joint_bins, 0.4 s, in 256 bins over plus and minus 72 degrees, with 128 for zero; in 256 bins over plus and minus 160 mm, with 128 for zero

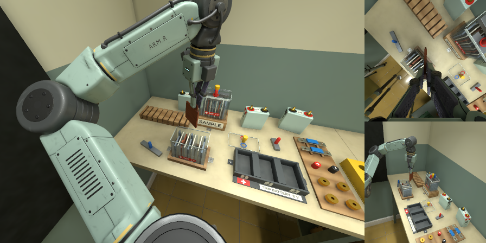R joints -49 112 56 106 -118 -113 81, 615 -60 246, 7 4 -100, 50 -87 0, 5. Torso joints 610. Base. Head -2 42. Camera 240 -3 496, 74 -3 -67, -3 -100 0

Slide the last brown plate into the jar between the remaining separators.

120 126 117 144 120 133 180 0 128 128 128 128 128 128
